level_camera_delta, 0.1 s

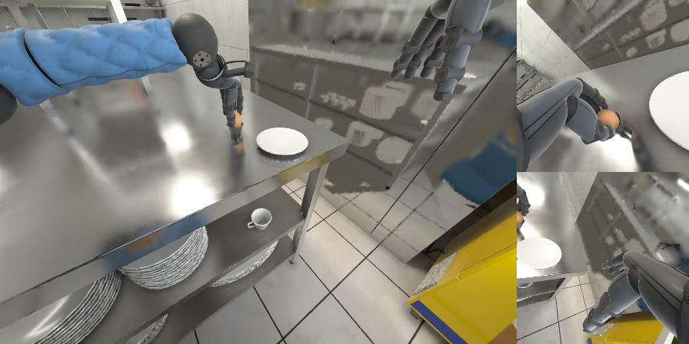R 241 66 289, 0 100 0, 20 0 98, 96, tips 17 -13 122, 29 106 124, 6 107 125, -18 107 121. L -68 205 489, 2 99 14, -14 14 -98, 33, tips 17 -18 124, 25 -68 125, 6 -68 125, -14 -61 121. Camera 633, 0 65 76, 100 0 0

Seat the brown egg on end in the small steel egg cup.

R500500500 L500503499500500500485t501491499i500506499m500503499r500499500
